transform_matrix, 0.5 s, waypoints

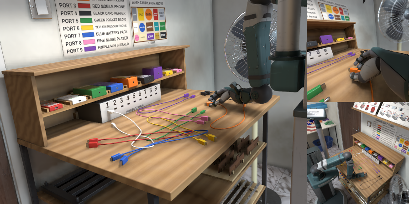R 225 529 796, -23 82 -53, 88 41 26, 25, tips 17 27 124, 24 68 125, 7 68 125. Base. Camera -825 7 1117, 75 61 -25, 61 -79 -8
matrix: -0.425 0.877 -0.226 0.225 0.404 0.407 0.819 0.529 0.810 0.257 -0.527 0.796; gripper: 0.025; thumb: 0.017 0.027 0.124; index: 0.024 0.068 0.125; middle: 0.007 0.068 0.125
base: 0.000 0.000 0.000

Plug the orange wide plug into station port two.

matrix: -0.423 0.879 -0.219 0.226 0.408 0.401 0.821 0.529 0.809 0.258 -0.528 0.795; gripper: 0.012; thumb: 0.015 0.034 0.124; index: 0.024 0.059 0.125; middle: 0.007 0.059 0.125
base: 0.000 0.000 0.001
